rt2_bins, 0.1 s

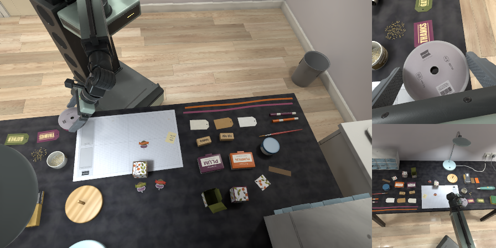R 377 -464 73, -40 -55 -73, -80 59 0, 105. Camera 958 -567 855, -22 41 -88, 81 59 7

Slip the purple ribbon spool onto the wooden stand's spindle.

0 128 128 135 128 128 128 34
